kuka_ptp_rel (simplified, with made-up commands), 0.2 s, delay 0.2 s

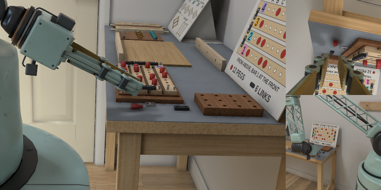R joints -8 52 135 -91 62 8, 581 -221 63, 8 -88 -47, 100 9 0, 24. Torso joints 105. Camera -285 -147 327, 94 -12 -32, -10 -99 6

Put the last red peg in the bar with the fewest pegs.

PTP_REL {A1 -0.01, A2 1.78, A3 -0.41, A4 -0.76, A5 0.04, A6 1.63}
